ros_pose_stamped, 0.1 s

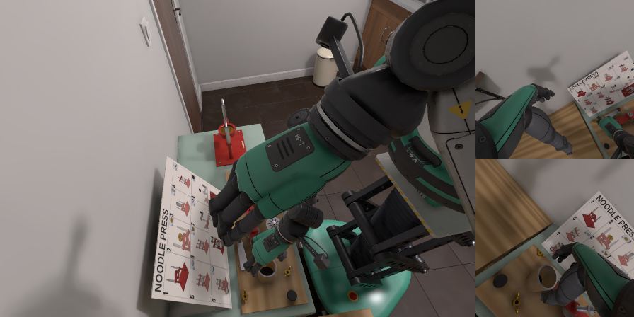R 494 99 121, 0 0 -100, 98 21 0, 72, tips 15 4 124, 24 90 125, 6 91 125, -10 40 66, -21 39 60. L 512 155 562, 0 0 -100, -100 0 0, 96, tips 15 12 123, 21 -106 124, 4 -106 125, -13 -107 122, -28 -104 102. Base. Camera 553 306 837, -4 -66 -75, -98 17 -9
right_pose: {position: {x: 0.4938, y: 0.0988, z: 0.1213}, orientation: {x: 0.628, y: 0.778, z: 0.000, w: 0.002}}
right_gripper: {position: 0.0718}
right_thumb: {thumb_x: 0.0148, thumb_y: 0.0035, thumb_z: 0.1243}
right_index: {index_x: 0.0236, index_y: 0.0901, index_z: 0.1253}
right_middle: {middle_x: 0.0060, middle_y: 0.0905, middle_z: 0.1255}
right_ring: {ring_x: -0.0100, ring_y: 0.0404, ring_z: 0.0657}
right_little: {little_x: -0.0211, little_y: 0.0389, little_z: 0.0596}
left_pose: {position: {x: 0.5118, y: 0.1552, z: 0.5617}, orientation: {x: -0.707, y: 0.707, z: 0.001, w: 0.001}}
left_gripper: {position: 0.0960}
left_thumb: {thumb_x: 0.0151, thumb_y: 0.0120, thumb_z: 0.1231}
left_index: {index_x: 0.0211, index_y: -0.1057, index_z: 0.1242}
left_middle: {middle_x: 0.0040, middle_y: -0.1062, middle_z: 0.1253}
left_ring: {ring_x: -0.0125, ring_y: -0.1069, ring_z: 0.1215}
left_little: {little_x: -0.0281, little_y: -0.1044, little_z: 0.1022}
base: {forward: 0.0000, left: 0.0000, turn_left: 0.000}

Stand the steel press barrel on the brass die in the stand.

right_pose: {position: {x: 0.4937, y: 0.0981, z: 0.1196}, orientation: {x: 0.628, y: 0.778, z: 0.001, w: 0.001}}
right_gripper: {position: 0.0720}
right_index: {index_x: 0.0236, index_y: 0.0903, index_z: 0.1253}
right_middle: {middle_x: 0.0059, middle_y: 0.0907, middle_z: 0.1255}
right_ring: {ring_x: -0.0101, ring_y: 0.0404, ring_z: 0.0656}
right_little: {little_x: -0.0208, little_y: 0.0390, little_z: 0.0596}
left_pose: {position: {x: 0.5116, y: 0.1548, z: 0.5619}, orientation: {x: -0.707, y: 0.707, z: 0.001, w: 0.001}}
base: {forward: 0.0002, left: 0.0002, turn_left: -0.001}
